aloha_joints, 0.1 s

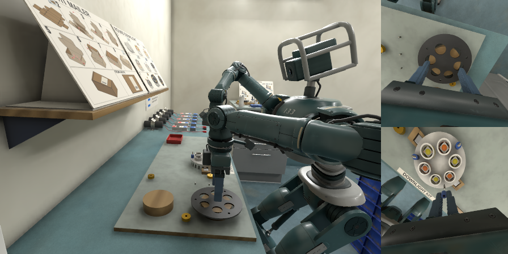R joints 133 17 -124 108 -52 65 8, 391 -52 102, 0 0 -100, 87 -49 0, 12. L joints 120 68 -113 114 -78 90 -136, 401 318 83, 0 0 -100, -1 100 0, 70. Torso joints 251. Base. Camera 455 828 392, 5 -97 -25, -100 -6 3
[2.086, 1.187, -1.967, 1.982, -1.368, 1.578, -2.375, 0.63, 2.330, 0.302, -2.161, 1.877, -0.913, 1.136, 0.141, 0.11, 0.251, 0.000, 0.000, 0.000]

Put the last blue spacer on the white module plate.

[2.087, 1.187, -1.967, 1.982, -1.368, 1.578, -2.376, 0.63, 2.323, 0.297, -2.165, 1.871, -0.917, 1.131, 0.146, 0.07, 0.251, 0.000, 0.000, 0.000]
